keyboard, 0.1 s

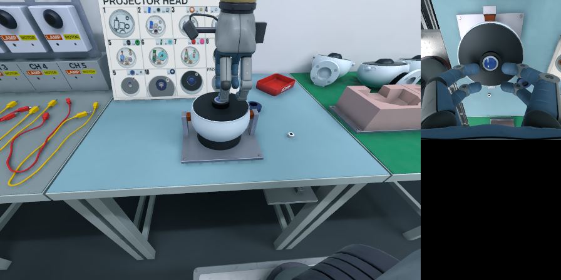R 41 183 347, -2 100 0, -6 0 100, 34, tips 18 -25 130, 18 25 130, -18 25 130, -18 -25 131. Base. Head -4 43. Camera 1071, 0 68 73, 100 0 0

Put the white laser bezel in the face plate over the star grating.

> d5 r1 q1 z3 thumb 0 -2 0 index 0 3 0 middle 0 5 0 ring 0 -4 0
